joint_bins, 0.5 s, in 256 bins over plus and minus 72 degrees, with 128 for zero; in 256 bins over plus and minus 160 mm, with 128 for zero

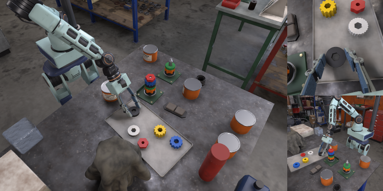R joints 42 48 50 121 -116 27 -88, 590 14 31, 55 5 -84, 10 -100 0, 57. Torso joints 435. Base. Camera 1063 -385 851, -46 46 -76, 71 70 -1

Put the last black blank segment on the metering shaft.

130 111 131 128 159 119 105 86 129 128 128 128
